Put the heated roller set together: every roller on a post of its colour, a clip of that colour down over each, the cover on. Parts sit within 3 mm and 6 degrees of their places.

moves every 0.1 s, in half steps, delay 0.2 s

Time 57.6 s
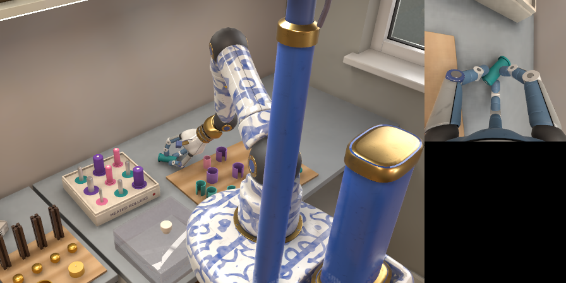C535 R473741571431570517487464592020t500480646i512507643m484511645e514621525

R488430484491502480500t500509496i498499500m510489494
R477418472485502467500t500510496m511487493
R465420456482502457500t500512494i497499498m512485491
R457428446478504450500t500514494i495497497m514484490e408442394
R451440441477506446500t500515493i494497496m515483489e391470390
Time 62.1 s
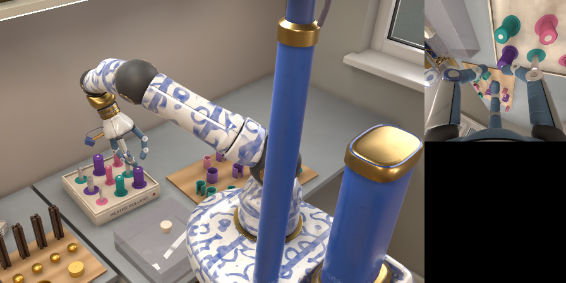C535 R453713529540589480496523597031t500475646i520511645m479512645e464622477

R610508561507500512500
R608508562508500514500e537472539
R608508562506498515500e539476542
R610508561508498514500
R610508561508500514500
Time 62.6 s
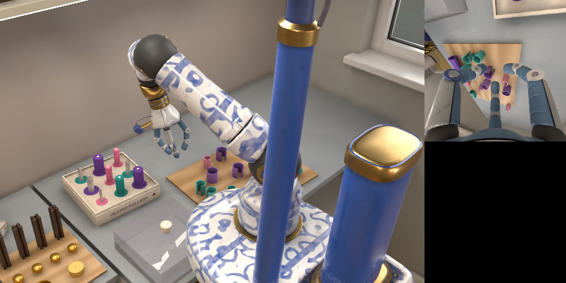C535 R484715547527595486493516598036t500474647i522512646m478513647e475610487

R609508559507500512500
R610506561507500512500
R608506562508500514500
R608506562508500514500
R610508561508500514500e574506559
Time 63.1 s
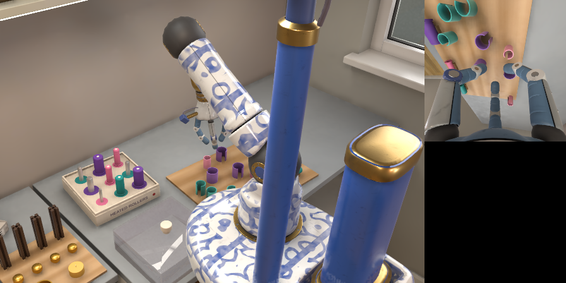C535 R513717564515599492491509599036t500474647i522512646m478513647e492606503

R610508561508500514500e577512557
R610508561508500514500e585518557
R607508560507500512500
R601510557505500509500
R581516547505500504500
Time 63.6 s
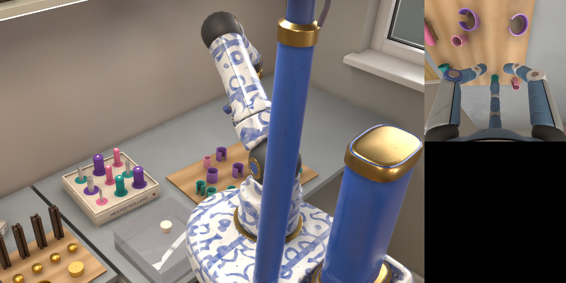C535 R539719578503600498491503600036t500474647i523512646m478513647e509608516

R553520531504500502500
R528516516
hold
hold
hold
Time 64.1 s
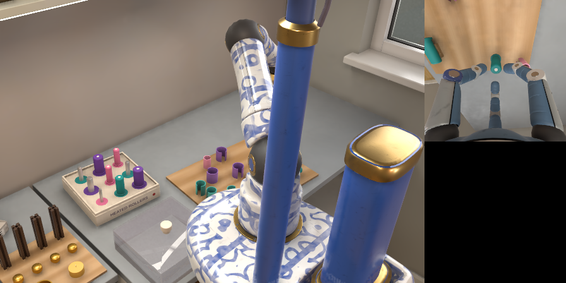C535 R555723588499600500491500600036t500474647i523512646m478513647e524616526

R499520503
R499538505t500503500i498499500m503499500
R498542504499500498500t500506500i496498500m505498500
R498530501
R500516500t500506500i496498500m505497500
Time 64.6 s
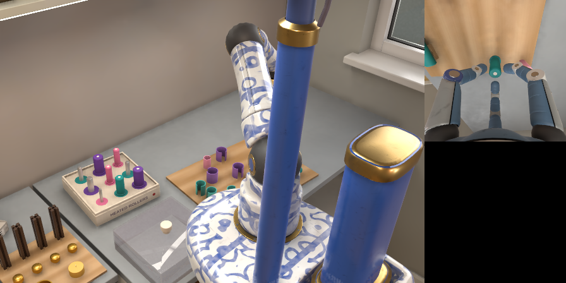C535 R555730588500600500491500600032t500476647i521512646m479512647e524620527

Rt500505500i496498500m504497500
Ri496498500
Rt500503498i498499499m503498498
R499496498t500506496i493496496m509495495
R496478498t500510495i489494494m513492493
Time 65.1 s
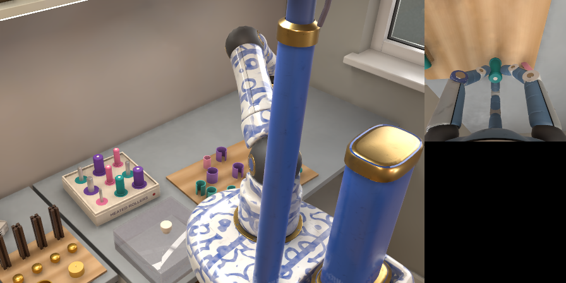C535 R555732588500600500491500600022t500482647i517509647m483510647e524621528

R487456494501500502500i489494494m513491493
R463442485t500510496i489494495m513491493
R437438472i488494494e451448459
R408446462t500511495m514491492
R392458455t500513494i486492492m516489490
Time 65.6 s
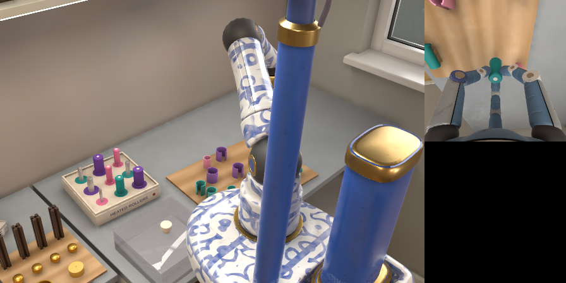C535 R547720585500600501491499600019t500483646i515509645m485510646e519612522

R385470451t500514493i484491491m518488489
R381476452t500515492i483491490m519488488
R380482450
R383484451t500512494i486493493m516489491
R380486450t500510496i489494495m513491493e444486445
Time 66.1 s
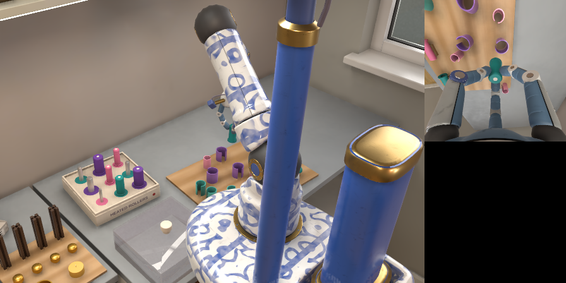C535 R520713574500600501491499600018t500484646i515509645m485510646e505602510

R380486450e446492444
R380486450e451494445
R383484451e458496448
R381484452e459498450
R381486452e461502453
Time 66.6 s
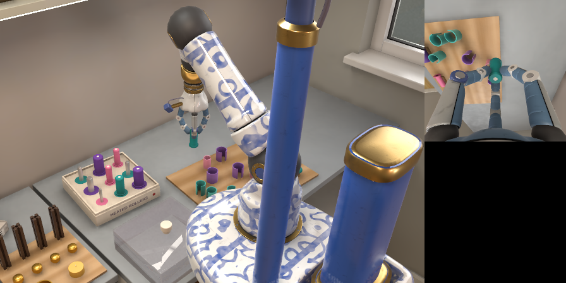C535 R488709560500600501491499600019t500483646i515509645m485510646e491598494

R381486452e462508455
R384486452e464512459
R386488453e464516463
R393492456e467520468
R417502465e473522479
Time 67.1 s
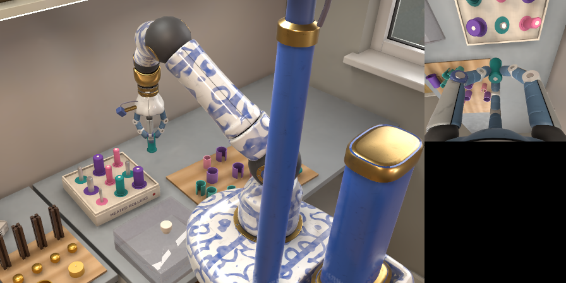C535 R456705547500600501491499600019t500483646i515509645m485510646e481600481

R445510477t500511495i488493494m514490492e480518489
R473508490t500510495i489494494m513490493
hold
hold
hold
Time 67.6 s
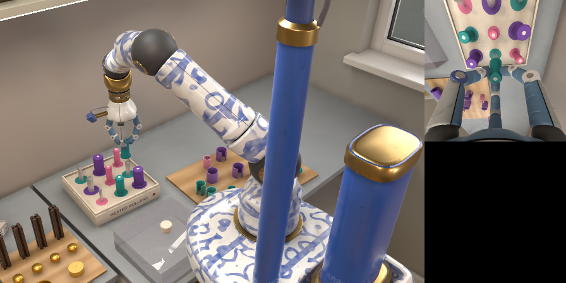C535 R440706540500600501491500600019t500483646i515509645m484509646e474604476

hold
R502522503499500498500
R503546505497500495500
R503566505
R501570502t500508496i492496496m510493494
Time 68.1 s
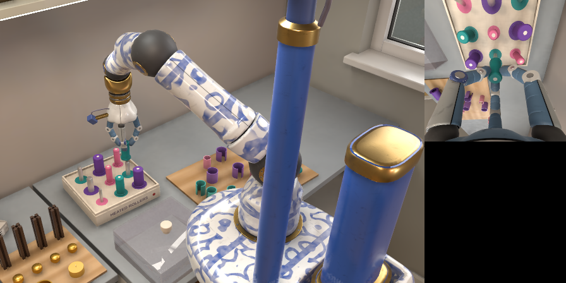C535 R441709541501600500491500600019t500483646i515509645m484509646e474605476

R500558500t500503499i497499499m504498498
R500542500t500499500i501500500m499500500
R500522500t500499500i501501500m499501500
Rt500498500i502501500m499501500
Rt500498500m498501500
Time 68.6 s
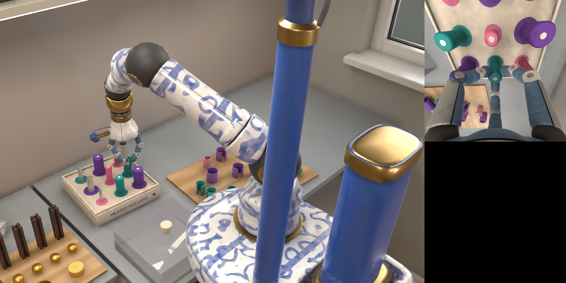C535 R441724541502600499491501600022t500481646i516509645m483510646e469614481

Rt500493500i505503500m495503500
Rt500492500i506504501m494503500
hold
Rt500497500
R500492500
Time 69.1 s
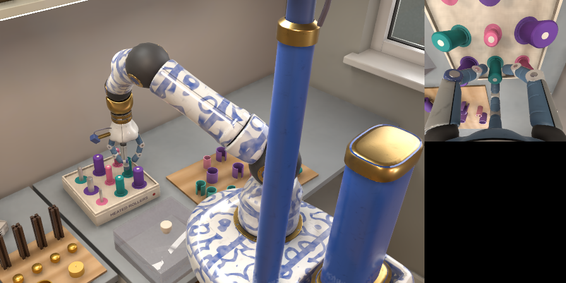C535 R441724541502600499491501600034t500474646i521512646m478513646e469614481

R503470501
R512452500t500498500i502501500m498501500
R533442501498498501500
R560446504497494502500i502501500e535452496
R590460507492486507500e551446512
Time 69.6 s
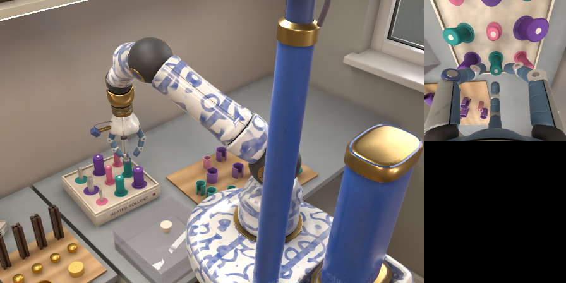C535 R444715541502600499490501599040t500471646i524514646m476514646e473608480

R611478511489478513500e566446533
R626494514488470519500
R633504512487464522500
R633514512487464522500
R631518513488464523500
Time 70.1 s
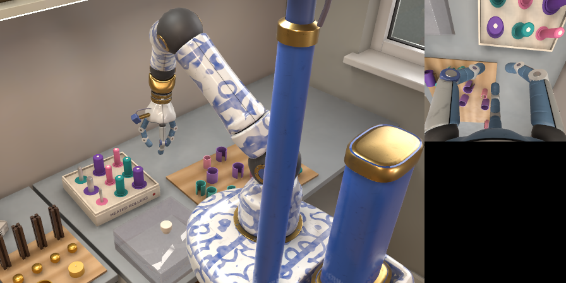C535 R469710544491599491472506596042t500471646i525515646m475514646e486596485

R632522515489464525500
R634522514492464526500
R631524513493466527500
R631522513494466529500e586538570
R634524514497466530500e588548567
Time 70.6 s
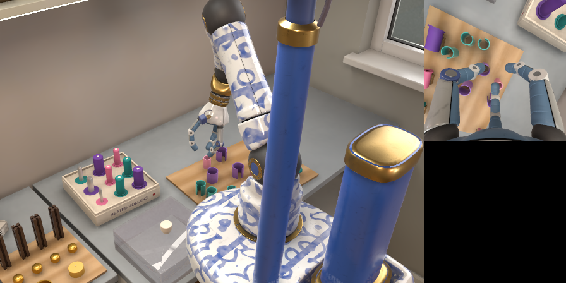C535 R507716547472593475439503579042t500471646i525515646m475514646e514596508

R632524515497468530500
R634524514498468532500
R632524515500470532500
R631524513500472532500
R630524512501474530500
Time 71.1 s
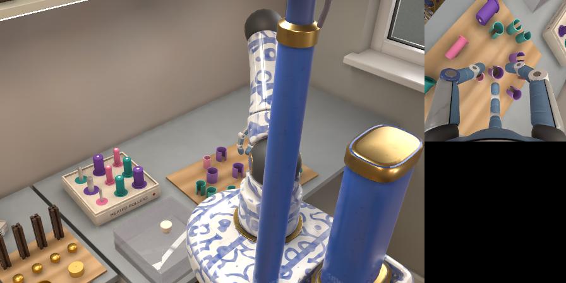C535 R539721550457582463421486560042t500471646i525515646m475514646e535608522

R628526513502478527500
R613528510502484520500
R583530507502492511500
R550526506
R521516504
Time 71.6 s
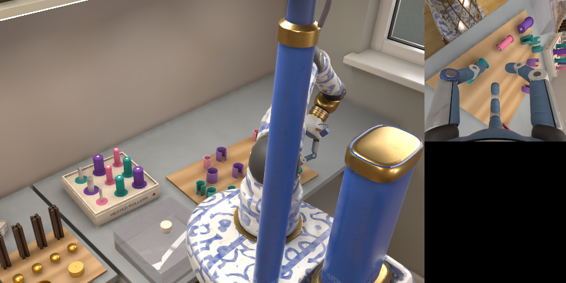C535 R571728553446571454417465544042t500471646i525515646m475514646e563632529

hold
hold
hold
hold
R498516501
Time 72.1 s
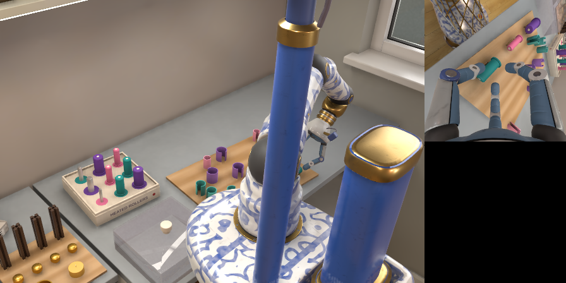C535 R575731554446571454417465543042t500471646i525515646m475514646e568639529

R497532499500502500500t500502500i498499500m502499500
R499536498t500508500i493496500m507496500
R500526500t500502500i498499500m502499500
R501514502t500506498i492495497m508495497
Rt500503500i497498500m503499500
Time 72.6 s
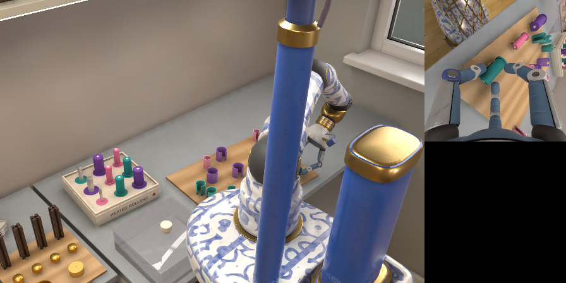C535 R575737554446571455417465544033t500476647i521512647m479512647e569644529

Ri497498500m503498500
Rt500498501i498499501m497502501
Rt500502499i499499499m502498499
Rt500508497i491495496m510494496
Rt500515494i485491492m517490492
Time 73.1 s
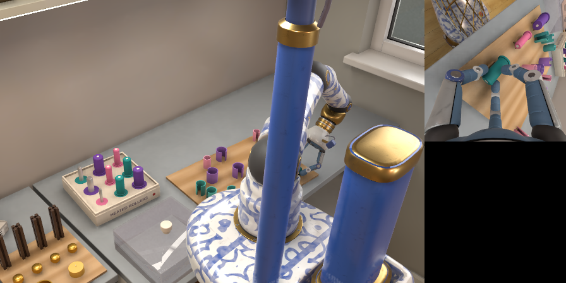C535 R575738554446571455417465544028t500476647i518510646m480512646e569644529

R497490499t500509497i491495496m511493495
R495472499t500510496i491495496m511491494e487474501
R481452495i494497497m509489494e474448499
R454438492504500500500i496499498e460418496
R424436489510498494500t500511495i495498498m508487494e440392489
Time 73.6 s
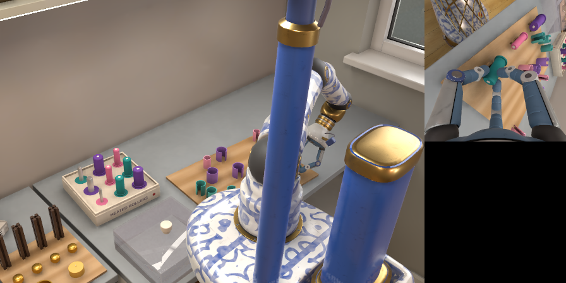C535 R574734553446571455417465544018t500479646i511506643m486512645e568642529

R399444485517496490500t500512494i493497496m510486492e420380478
R382456481521496488500t500514493i492496495m512485491e410382465
R375464481523496484500t500515493i491496495m513484491e405388454
R375472481527494482500m512484491e409402444
R372476480528494481500m512483491
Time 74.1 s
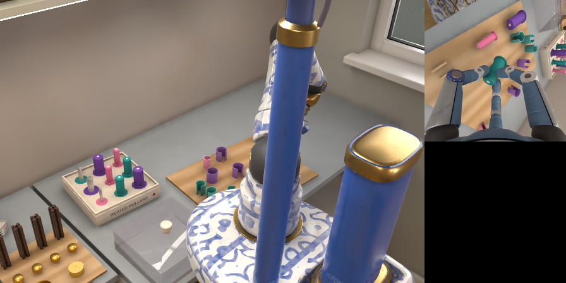C535 R550720550453581465414466538017t500480646i510505642m486511645e551614524

R374480479526494480500
R372480480526494480500i493497497m512483491
R375480481526494480500
R375480481526494480500m512482490
R372480480526494480500
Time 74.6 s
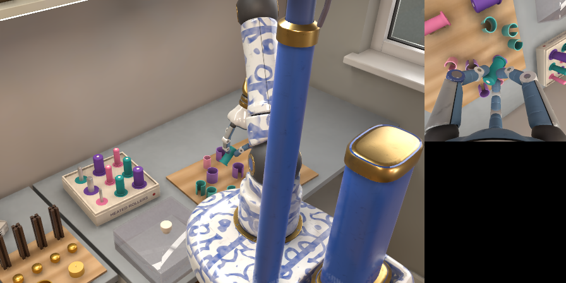C535 R517715546471594485407475525017t500479646i509505642m485511645e528592507

R372482480526494480500
R373482482526492480500e410490426
R373482482525492479500t500516492i495498497m512481490
R372482480525494479500
R369482479526494478500
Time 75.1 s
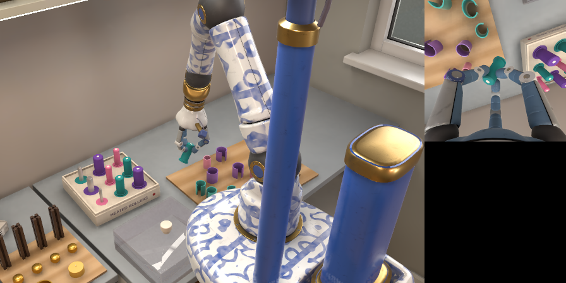C535 R481709541492599508401491514017t500479646i508505643m484510645e502585484

R372482480526494478500i496498498
R370482481525494476500
R370482481524494477500
R370482481524494477500i498498498m512481489e414580425
R373482482524496477500e421590440
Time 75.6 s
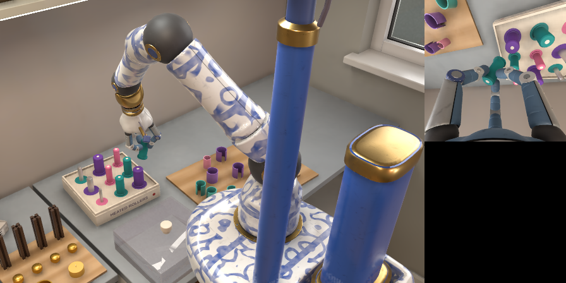C535 R447704537512595530401510508017t500479646i508505643m484509645e477596462

R373484482524496477500
R374490484521496481500
R380500485515496486500
R398512488508496490500t499516492i499499499
R433526493504498495500
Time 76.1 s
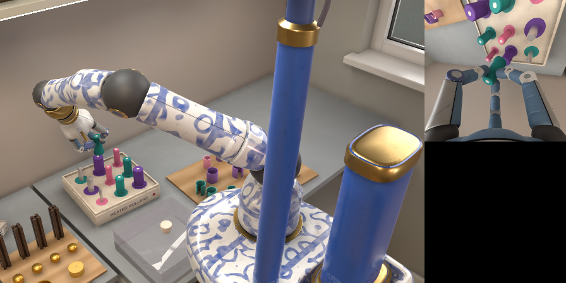C535 R414701532527583548404527508017t500479646i509505642m484509645e460622455

R467530499
R488520500
Rt499516492i499499500m512482489
R501500502
hold
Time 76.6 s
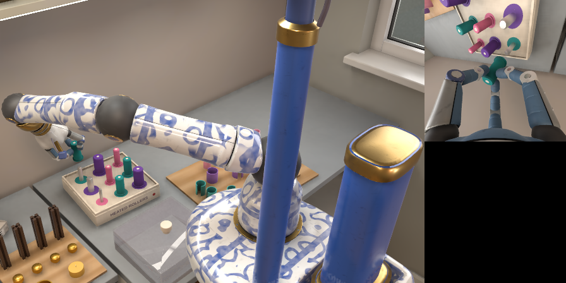C535 R404706530529582550405529507017t500479646i509505642m484509645e456635460

R501504502497500502500
R503520501493500504500
R503536501490500506500t499517492i500499500m512482490
R503546501491500505500
R501552502
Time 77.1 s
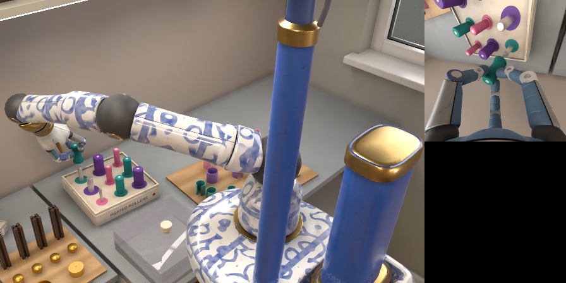C535 R405709530527584547404527507017t500479646i509505643m484509645e456634461

R500556500
R500556500t499510495m508489494
R501544502t500502499i499500500m501498499
R500526500t500499500i501501500m499500500
R500510500t500499500i502501500m498500500
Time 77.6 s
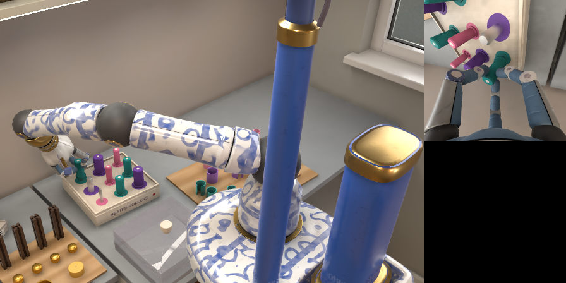C535 R405723530526586544404526506018t500478646i510505643m484510645e455640463

Rt500498500i503501500m498500500
R500500500t500498500i503502501m498500500
Rt500494500i510506502m494503500
Rt500494500i511507503m493503501
Rt500496500i510507503
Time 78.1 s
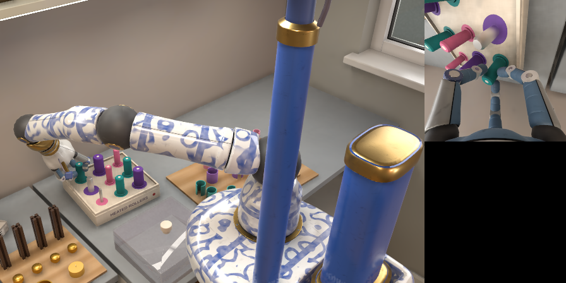C535 R405726530526586544404526506024t500475646i512506643m481511645e455643463

Rt500499500i507505502m497502501
R500490500t500501500
R501468497
R507448496498498501500t500504500i499499500m502499500
R524440497t500503499i496497499m504498499e513436474
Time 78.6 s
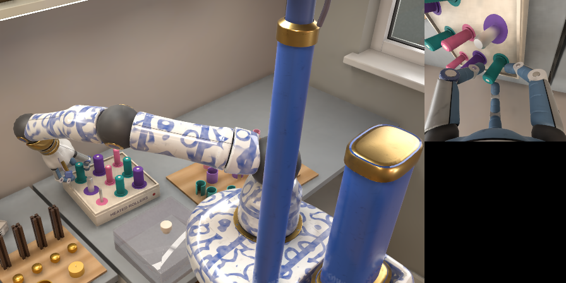C535 R405724530526586544404526506041t500470646i524514646m475514646e455642463

R551444500496502505500t500501500i499500500m500500501e519418466
R583458502490504511500t500502499i497498499m503498499
R611476504484504516500t500508497i490495496m510494496
R629492505478506522500t500500501i499500500m501499500
R636504503475508524500t500504499i494496498m507496498
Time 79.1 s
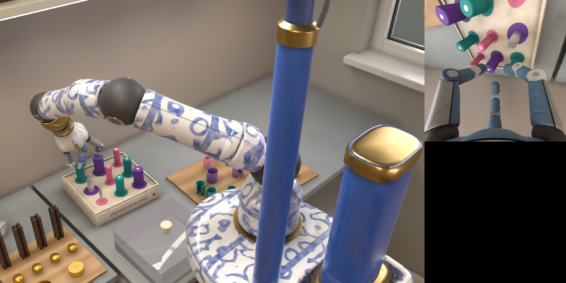C535 R421711531518590538402518505032t500475645i520512645m480512645e463616457

R639512504471508526500t500496502i506503502m495503502
R636516503471508526500
R635518504471508526500i505503502
R635518504469508525500
R636518506468508524500
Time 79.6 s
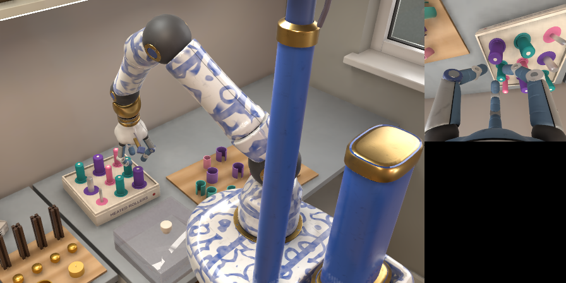C535 R452713531499598518401497510033t500475646i521512646m480512646e481594469

R637520508468508524500e612484596
R634520507469508525500e606500589
R633520505469508525500e602514582
R634522507468508524500
R637522508467508522500
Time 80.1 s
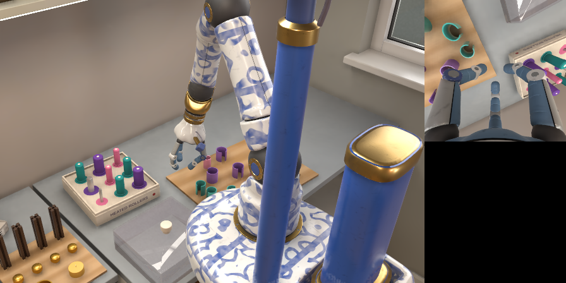C535 R487718532476597491405478521035t500474646i522513646m478513646e511586494

R634522507467506522500
R634522507467506522500
R636522506467506522500
R633522505470506520500
R629524505476504514500
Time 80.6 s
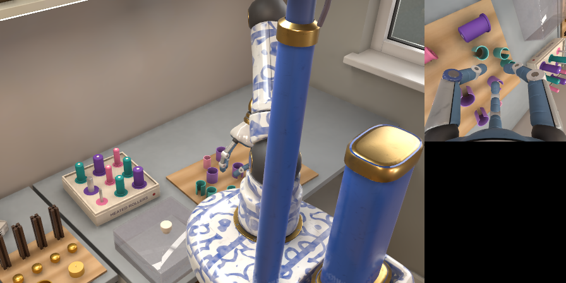C535 R522723533455583466413467535035t500474646i522513646m478513646e535598514

R614526505483504510500
R581528503490502506500
R547524500
R519512500
R504504500
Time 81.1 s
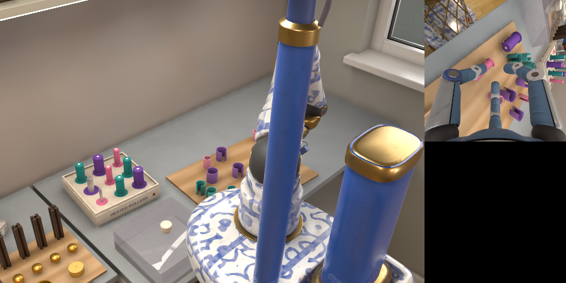C535 R550730534445570455418464544035t500474646i522513646m478513646e556617525

hold
hold
hold
R499518503499500498500
R499534503499498498500t500502500i498499500m501499500
R499536503t500508500i493496500m506496500e494528513
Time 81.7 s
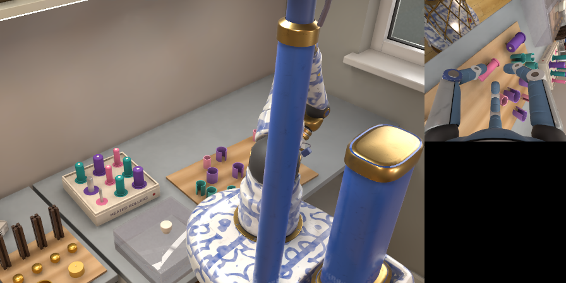C535 R552731534445570455418464544035t500474646i522513646m478513646e557619525

R500528500t500502500i499499500m501499500
R500516500t500506498i492495497m508495497
Rt500503500i497499500m502499500
Ri497498501m503499501
Rt500497501i499499502m497502502
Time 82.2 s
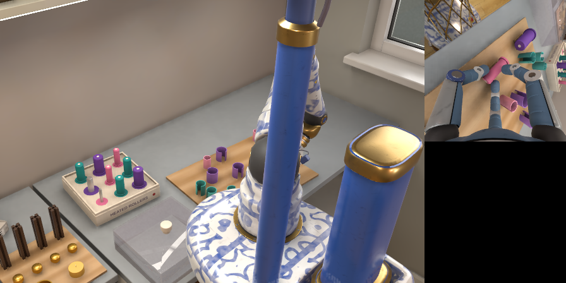C535 R552738535446570454417465543024t500480646i517510645m483510645e557625528

Rt500501500i499499500m500499500
Rt500506497i493496496m507496496
Rt500513495i487493492m514492493
R499490498t500513494i486492492m515492492
R494470497501502497500t500510496i491495495m510493495
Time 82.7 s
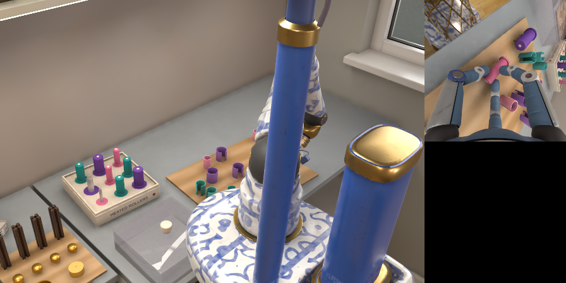C535 R552738534446571454417465543018t500481646i513507645m485509645e557625528

R480450493501502495500t500510496m509490495
R453438488504502491500i496498498m509489494
R424436482506502483500t500510495
R399444478509504472500t500512494i493497497m511487492
R385454475512506465500t500514493i491496495m513486490
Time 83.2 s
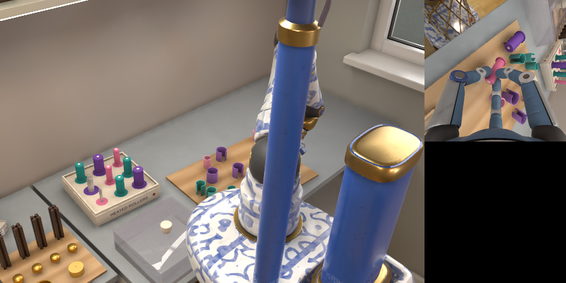C535 R547729533448574456416467544012t500483646i508505643m487510645e552614524

R379464472514508461500i491495494m514485489
R379470472516508460500t500515493m514484490
R377476473516508460500i492495495m513484490e392448411
R375478474517510462500t500515492i492496495e393464410
R374480472517510462500
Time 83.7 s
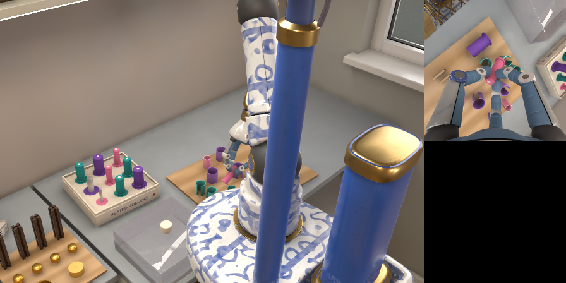C535 R518718527473591468412490547011t500483646i507504642m488510645e526590505

R374480472520510463500
R374480472520510463500i493496496m513483489
R374480472520510463500
R374482472522510462500
R374482472523510463500e398552414
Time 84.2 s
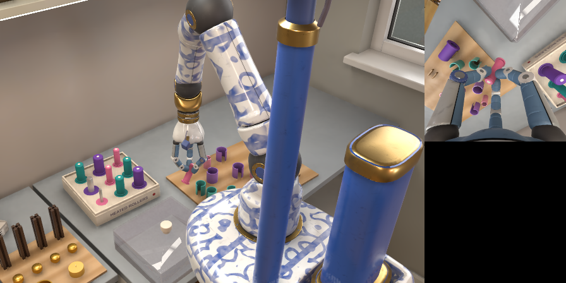C535 R483712520508599488418514555011t500484646i507504642m487509645e494587477

R374482472524510465500i494497496m512482489
R373480473525510464500
R375482474526510466500
R378484474524510470500i495498497
R381488475518508475500
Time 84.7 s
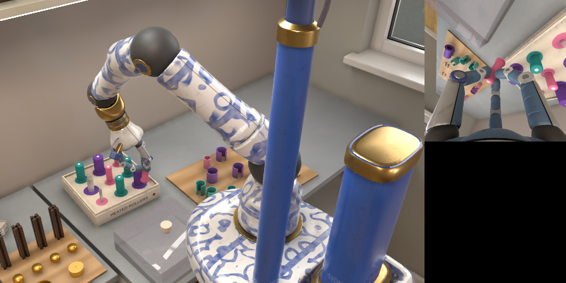C535 R450707513541591507430527567011t500483646i507504642m487508645e469605458

R402496479511504484500
R431508485505502492500
R460512491i496498498m512482489
hold
hold
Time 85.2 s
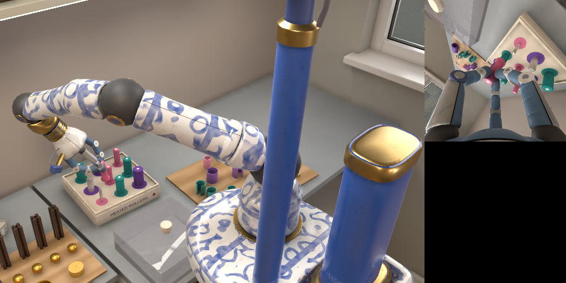C535 R426705507555582516438528573011t500483646i507504642m487508645e459626459

Ri497499499
R500500500500500500500
hold
hold
R499514503497500506500
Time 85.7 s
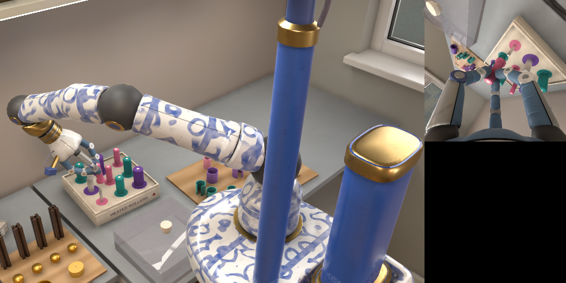C535 R424706507556582515438529573011t500483646i507504643m487508645e458628460

R499528505495500515500
R500536504495500515500
R503540501497500511500
R501554502t499516491i498499499
R498562501t499513493m512490492
